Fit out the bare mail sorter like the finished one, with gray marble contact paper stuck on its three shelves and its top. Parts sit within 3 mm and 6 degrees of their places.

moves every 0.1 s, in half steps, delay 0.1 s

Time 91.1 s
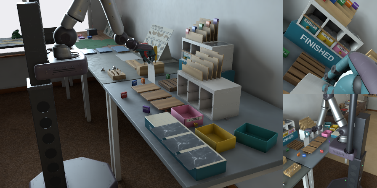C521 R512608669532594513587465535000t515538624i524550626m506551624r490543556l478542551e448489633

hold
hold
hold
hold
R498502496
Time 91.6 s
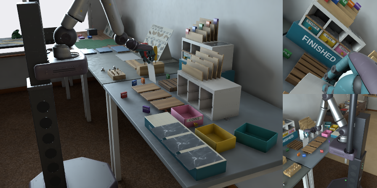C521 R512609670532594513587466535000t515538624i524550626m506551624r490543556l478542551e449489634

R498502494
hold
hold
R499500498
hold
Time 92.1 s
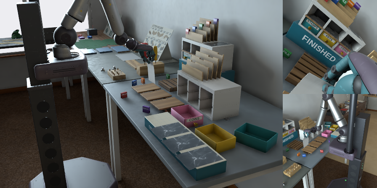C521 R512609670532594513587465535000t515538624i524550626m506551624r490543556l478542551e449489634

hold
R498526494502502506500
R492550490502502510500
R480570484499502518500
R469576483494502522500
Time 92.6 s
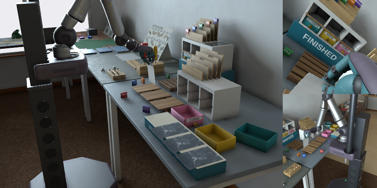C521 R511612669530595513588468534000t515538624i524550626m506551624r490543556l478542551e451491634

R457576481491500525500
R452576479491500525500
R452574479490500524500e525520503
R454572478490500524500
R460570482490500522500
